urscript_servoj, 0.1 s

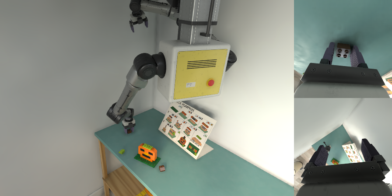R joints 125 -12 -94 55 93 -104 60, 548 118 806, 45 -27 -85, -2 -95 30, 94. L joints 19 24 -48 66 33 -65 40, 429 240 17, 0 0 -100, 17 -99 0, 46. Torso joints 597. Base. Camera -818 513 947, 85 -29 -44, -31 -95 2
servoj([2.1868, -0.2172, -1.6473, 0.9654, 1.6223, -1.8118, 1.0397]) # right
rq_move(0) # right
servoj([0.3268, 0.4219, -0.8333, 1.1544, 0.5773, -1.1423, 0.6912]) # left
rq_move(131) # left
set_torso([0.597])
set_base([0.000, 0.000, 0.0000])

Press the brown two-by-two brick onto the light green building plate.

servoj([0.3245, 0.4237, -0.8330, 1.1583, 0.5768, -1.1427, 0.6926]) # left
rq_move(239) # left
set_base([0.000, 0.000, 0.0001])
